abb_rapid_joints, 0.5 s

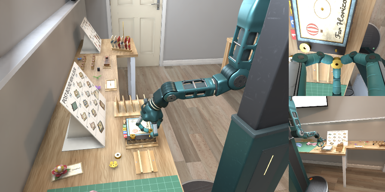R joints -78 -5 90 -18 -49 -152, 171 315 57, 0 -1 -100, -54 -84 1, 19, tips 0 -18 135, 16 9 134, -15 9 135. Torso joints 823. Base. Camera -529 586 709, 81 -27 -52, -31 -95 1
MoveAbsJ [-78.2,-5.1,90.1,-17.7,-48.7,-151.8], vmax, fine, tool0;
g_MoveTo 19.0;
Set_thumb [0.0,-18.1,134.6];
Set_index [15.7,9.1,134.4];
Set_middle [-14.9,8.6,134.7];
Set_torso [822.9];
Set_base [0.0,0.0,0.0];

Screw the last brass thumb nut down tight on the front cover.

MoveAbsJ [-77.3,-5.1,88.2,-16.9,-45.7,-153.2], vmax, fine, tool0;
g_MoveTo 3.6;
Set_thumb [0.0,-10.1,129.6];
Set_index [8.7,-0.9,127.4];
Set_middle [-7.9,-1.4,127.7];
Set_base [-0.1,0.0,0.0];
